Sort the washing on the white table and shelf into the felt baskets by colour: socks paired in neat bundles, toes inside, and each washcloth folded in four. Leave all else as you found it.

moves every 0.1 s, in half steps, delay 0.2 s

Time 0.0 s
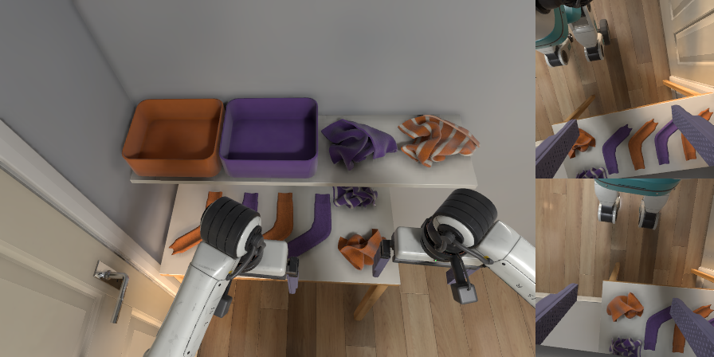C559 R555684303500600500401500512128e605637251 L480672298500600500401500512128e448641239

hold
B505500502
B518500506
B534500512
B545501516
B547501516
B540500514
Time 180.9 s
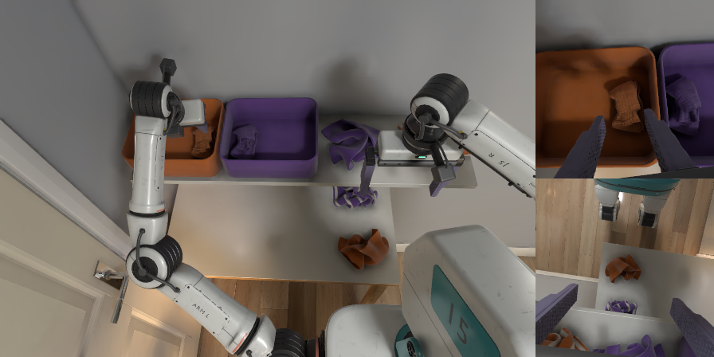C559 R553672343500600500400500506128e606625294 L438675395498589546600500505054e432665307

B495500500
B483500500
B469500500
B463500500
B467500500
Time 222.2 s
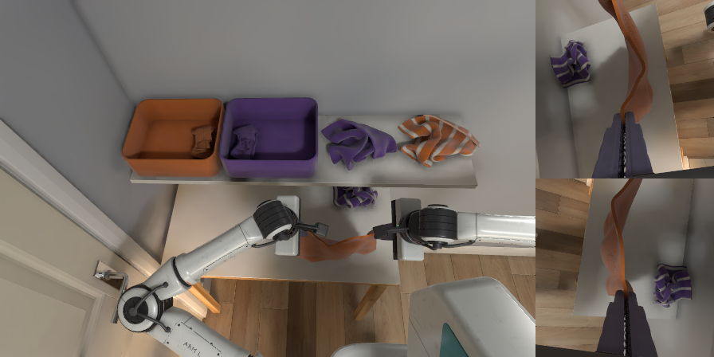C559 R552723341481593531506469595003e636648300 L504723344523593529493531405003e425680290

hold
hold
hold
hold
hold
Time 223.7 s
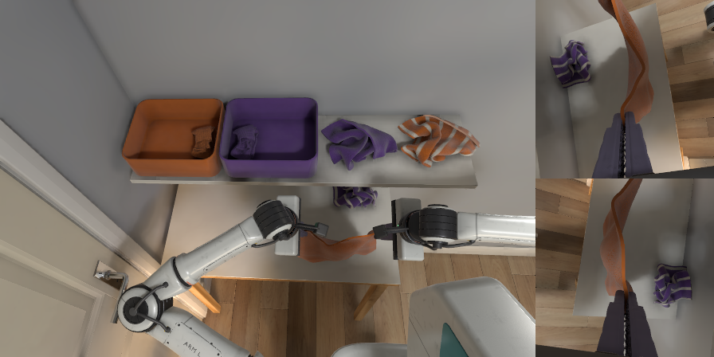C559 R552723341481593531506469595003e636648300 L504723344523593529493531405003e425680290

R504526500e502502501 L496526500
R504524500 L496524500
R503516499 L498514499
L500504500
hold
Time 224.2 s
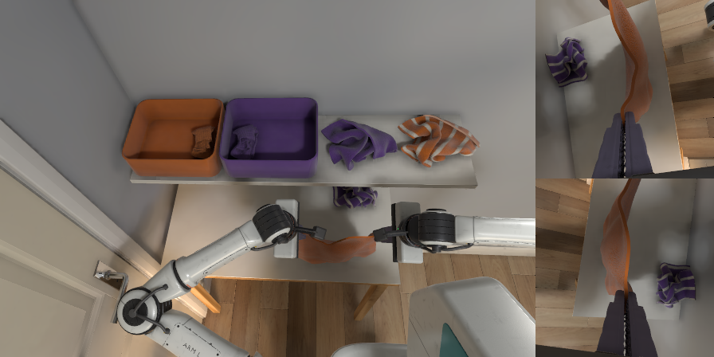C559 R553729341481593531506469595003e636649301 L503729344523593529493531405003e423682289

hold
hold
hold
hold
hold
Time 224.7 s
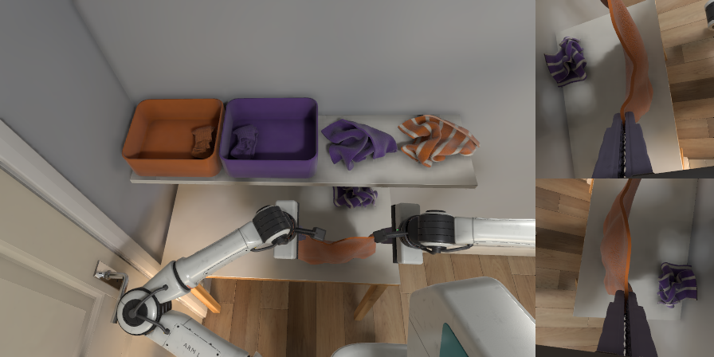C559 R553729341481593531506469595003e636649301 L503729344523593529493531405003e423682289

hold
hold
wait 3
R502510496 L497512496
R501524494 L497524492
R501536489 L496534489e491506487
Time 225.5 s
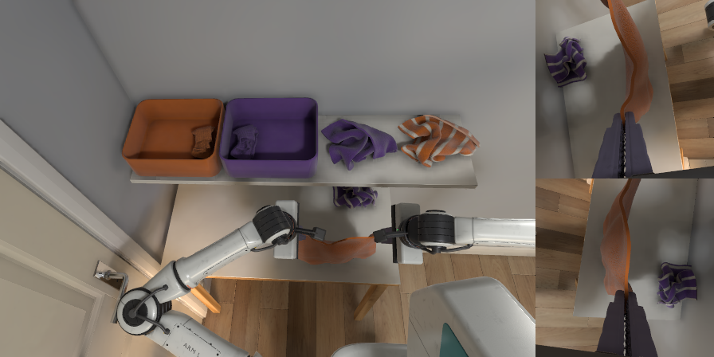C559 R553730340481593531506469595003e636649301 L503730344523593529493531405003e423683289

R501542489 L497542492
R503542504504500500500 L499542506503498499500
R503540521506500501500 L501542521507498499500
R502538532509500500500 L500538531510500498500
R502536537512500499500 L501536534512500499500
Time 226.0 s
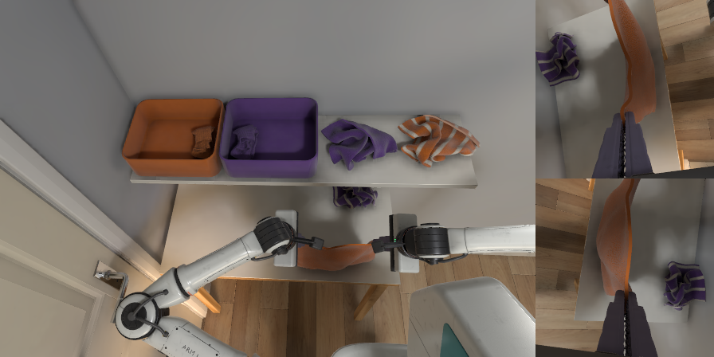C559 R553741341481592534506467594003e635652304 L502741344523592531494533406003e422686287

R502534537514500498500 L502534537513500500500
R502534537516500499500 L502534537516500499500
R502532537515500501500e486510511 L502532537516500499500
R502532537513500500500 L502532537514500498500
R502534537513500500500 L502534537514500498500
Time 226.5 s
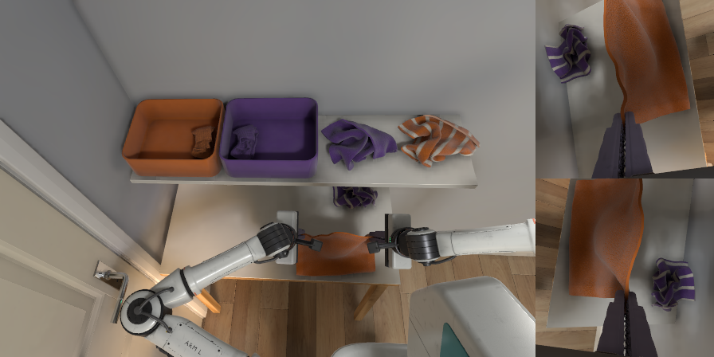C559 R554751351482587545506455589003e631656308 L503751354524587542494545411003e422690288

R503536535513500500500 L503536535513500500500
R503534535513500500500 L503534535513500500500
R503534535513500500500 L501532534512500499500
R503534535512500499500 L501534534512500499500
R502534532510500498500 L501536534510498498500e507510512
